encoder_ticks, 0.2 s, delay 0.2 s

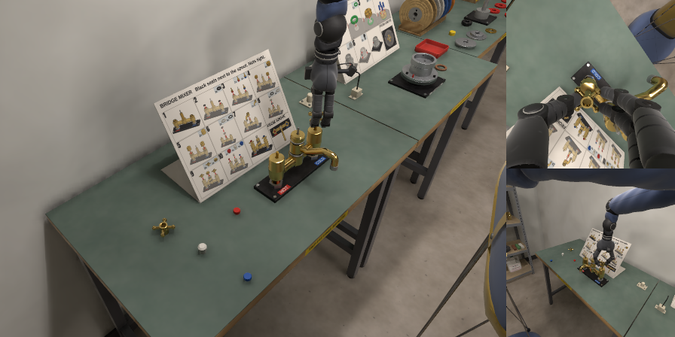R joints 98 63 -117 121 -70 -8 27, 590 -401 170, 1 0 -100, -48 88 0, 29, tips 0 -26 176, 15 25 178, -15 25 178. Torso joints 900. Camera 313 507 844, 34 -64 -69, -88 -47 0
3161,2770,712,3425,1247,1959,2351,29,0,-26,176,15,25,178,-15,25,178,900

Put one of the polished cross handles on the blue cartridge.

3158,2770,712,3424,1250,1958,2333,14,0,-13,171,15,15,175,-15,15,175,900
